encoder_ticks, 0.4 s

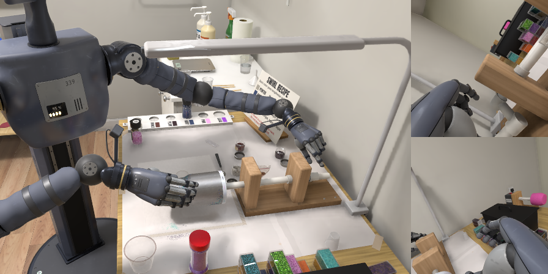R joints 53 24 -69 115 16 -44 104, 492 137 233, 3 86 -51, 97 9 22, 61, tips 15 9 125, 21 84 125, 4 85 125, -13 85 122, -28 87 109. L joints 9 55 14 63 112 -46 -92, 572 623 118, 64 10 -76, -71 47 -53, 52, tips 15 -1 124, 15 -92 125, 6 -43 74, -10 -41 66, -21 -39 60. Torso joints 661. Base. Camera 1021 -251 811, -63 54 -56, 64 77 3
2648,2319,1259,3355,2229,1552,3229,61,15,9,125,21,84,125,4,85,125,-13,85,122,-28,87,109,2145,2671,2205,2759,3326,1527,999,52,15,-1,124,15,-92,125,6,-43,74,-10,-41,66,-21,-39,60,661,0,0,2048

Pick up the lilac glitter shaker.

2581,2350,1266,3420,2152,1534,3238,61,15,9,125,21,85,125,4,85,125,-12,85,122,-27,87,109,2439,2746,1972,2702,3266,1266,1155,47,15,-4,124,15,-89,125,6,-43,74,-10,-40,66,-21,-39,60,661,0,0,2048
